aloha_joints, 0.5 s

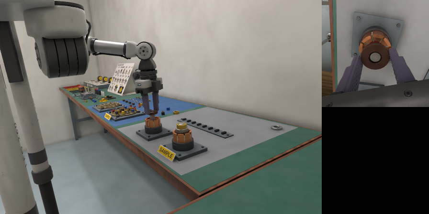R joints -99 100 95 136 86 79 -154, 528 175 103, 0 0 -100, 88 47 0, 45. Torso joints 628. Base. Camera 224 -599 305, 40 89 -23, 90 -42 -8
[-1.724, 1.753, 1.652, 2.369, 1.500, 1.383, -2.691, 0.41, 0.628, 0.000, 0.000, 0.000]

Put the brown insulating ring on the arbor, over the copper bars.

[-1.713, 1.728, 1.717, 2.365, 1.564, 1.356, -2.700, 0.36, 0.628, 0.000, 0.000, 0.000]
